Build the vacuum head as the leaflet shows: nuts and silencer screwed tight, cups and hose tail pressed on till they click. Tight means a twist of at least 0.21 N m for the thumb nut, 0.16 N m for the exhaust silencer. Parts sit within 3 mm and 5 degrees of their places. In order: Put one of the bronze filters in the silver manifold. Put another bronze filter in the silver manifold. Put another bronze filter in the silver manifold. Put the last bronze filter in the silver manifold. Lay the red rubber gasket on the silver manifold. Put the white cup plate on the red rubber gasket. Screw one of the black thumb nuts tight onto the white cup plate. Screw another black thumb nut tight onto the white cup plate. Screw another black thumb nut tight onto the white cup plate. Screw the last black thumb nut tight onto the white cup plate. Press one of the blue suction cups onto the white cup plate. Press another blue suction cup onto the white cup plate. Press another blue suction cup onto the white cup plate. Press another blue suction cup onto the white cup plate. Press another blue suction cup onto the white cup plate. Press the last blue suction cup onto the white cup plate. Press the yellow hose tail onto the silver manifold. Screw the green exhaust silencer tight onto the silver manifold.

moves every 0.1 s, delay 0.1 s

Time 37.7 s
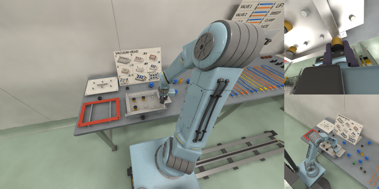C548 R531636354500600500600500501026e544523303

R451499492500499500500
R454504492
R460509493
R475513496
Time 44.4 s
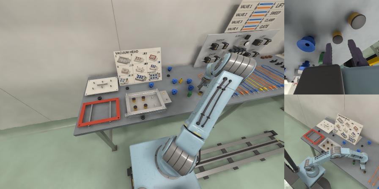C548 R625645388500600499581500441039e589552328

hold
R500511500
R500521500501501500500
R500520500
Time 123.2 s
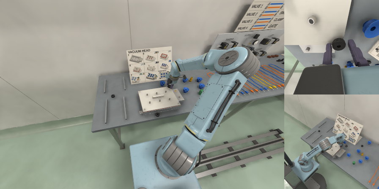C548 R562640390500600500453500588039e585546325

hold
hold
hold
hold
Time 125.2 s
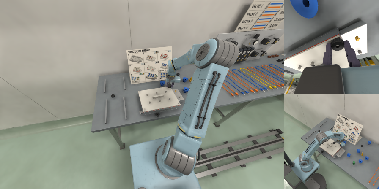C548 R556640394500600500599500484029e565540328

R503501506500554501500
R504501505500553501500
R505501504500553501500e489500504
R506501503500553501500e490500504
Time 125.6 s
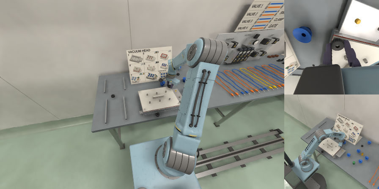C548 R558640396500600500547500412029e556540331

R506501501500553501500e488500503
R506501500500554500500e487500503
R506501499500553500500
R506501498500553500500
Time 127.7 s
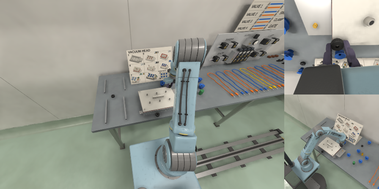C548 R563640395500600500409500459028e543540333

R501501498500519500500e497500499
R500501498500514500500
hold
hold
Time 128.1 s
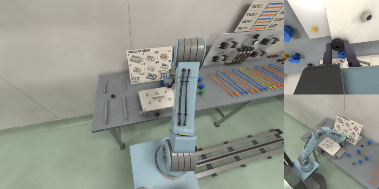C548 R563640395500600501403500475028e542540333

R500501499499502500514
R500501499499502500508
R499500500500501500500
R499500500
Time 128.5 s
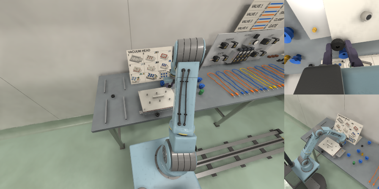C548 R563640394500600500403500477036e542540333

hold
R500499500
R501497500
R500489500
R498481500500498500500
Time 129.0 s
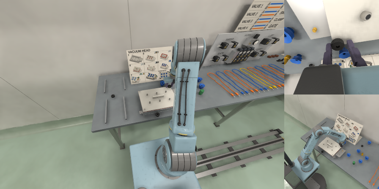C548 R563639394500600500403500477036e542540332

R490480499500491500500
R480485498500483500500
R470492496500477500500
R463496495500472500500
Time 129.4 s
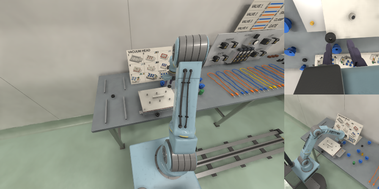C548 R555632393500600500410500455036e540535327

R456499494500468499500
R452502493500465500500
R451504493500465500500
R451504493500464500500
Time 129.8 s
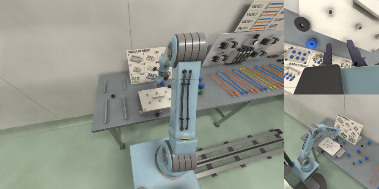C548 R538632391500600500439500421036e536534324

R450504493500464500500e491500499
R451504493500465500500e492501501
R451504493500465500500
R450504493500464500505
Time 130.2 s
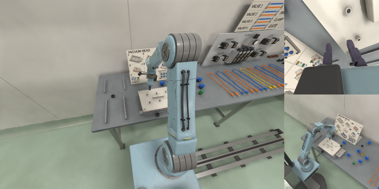C548 R513634387500600501497501400036e530534324

R452504493500465500500
R451504493500465500500
R450504493500465500500
R451503493500465500500
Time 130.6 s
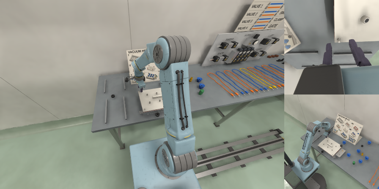C548 R491636384500600501549500413041e523537326

R451504492500465500500
R452504493500465500500
R451504493500464500500
R451504493500465500500e483516512
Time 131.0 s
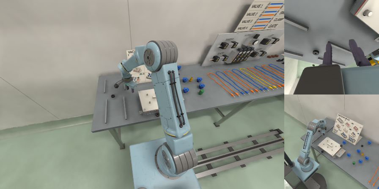C548 R470637381500600500588500452041e515542330

R450504492500464500500
R453505494500466501500
R454506493500467501500
R458509494500469500500
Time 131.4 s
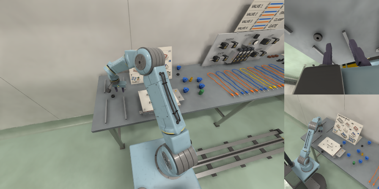C548 R448639378500600500600500503041e506550335

R465512495500473500500
R474514496500479500500
R485515498500486500500
R493515499500493501500
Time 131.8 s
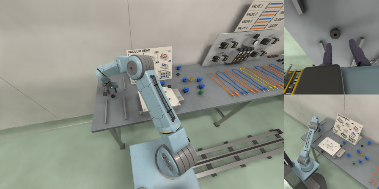C548 R437644376500600499594500534041e499557337

R498511500
R500506500
R500503500
hold
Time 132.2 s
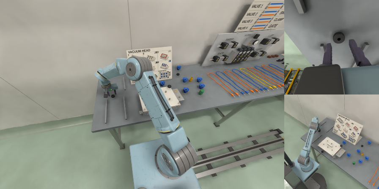C548 R436648376500600499593501538041e498560339

hold
hold
R501507501
R501514502501500499500
R501515502
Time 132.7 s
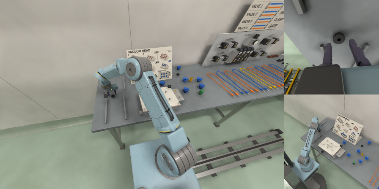C548 R436650377499600499593501538041e497560340

R500510501500500500500
R501505501
R501502501
R501501500
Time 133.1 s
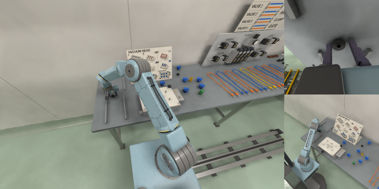C548 R436655377500600500593500538041e496563341

hold
hold
R500499500500500500480
hold
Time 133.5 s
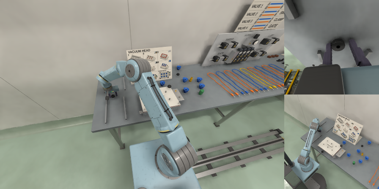C548 R437655377500600500593500538041e496563341

R501500500
hold
hold
hold
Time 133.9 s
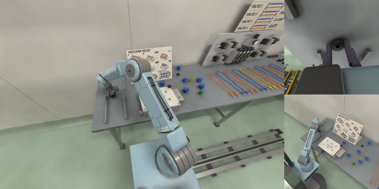C548 R437655377500600500593500538029e497563341

hold
R500500500500500500490
hold
hold
hold
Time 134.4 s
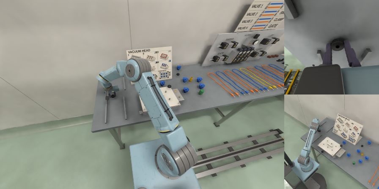C548 R437655377500600500593500538029e497562341

hold
R500491500
R502482499500498500500
R507479495500491500500
R513482491500484500500e517484497
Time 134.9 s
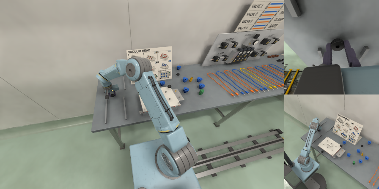C548 R437650377500600500591500541029e499559339

R520484487500478500500e524481496
R526484482500473500500e528477493
R532485478500470500500
R535486477500468500500
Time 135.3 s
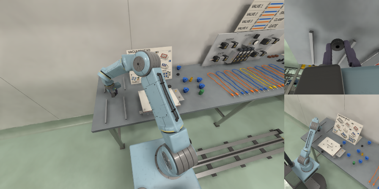C548 R447642370500600500571500570029e511549336

R538487476500466500500
R538488477500466500500
R539488477500466500500
R538488478500466499500
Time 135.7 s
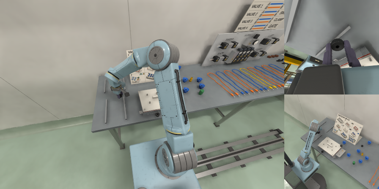C548 R464637360499600501527500596029e526538329

R538488478500466499500e535483483
R539489479499466500500
R540488479499466500500
R538488480500466500500
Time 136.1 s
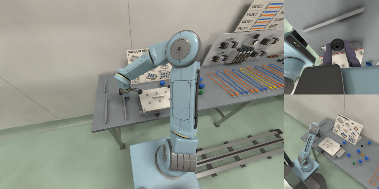C548 R479633351500600500482500598029e538533323

R537489481500467500500
R536490482500468500500
R534492483500470500500
R533494483499471500500e520491470
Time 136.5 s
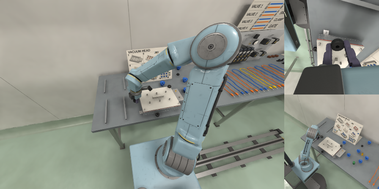C548 R497627342500600501432499573029e554525308

R528498486499474500500e515493475
R523503489500477499500
R516508493500485499500
R508512497500493500500
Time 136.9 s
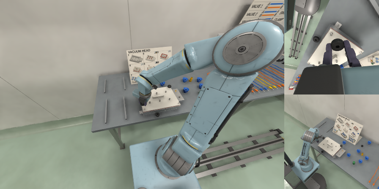C548 R508627336500600500410500544029e559524301

R503511499500497500500
R501506500
R500502500
R500501500
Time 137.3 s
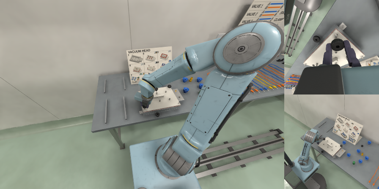C548 R510631335500600500408500540029e560524303

R500501500
hold
hold
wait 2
R501506501
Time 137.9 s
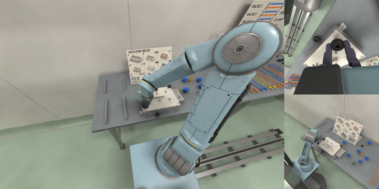C548 R510631335500600500409500540029e560524303

R501511501
R500512501
R500510500
R500507500
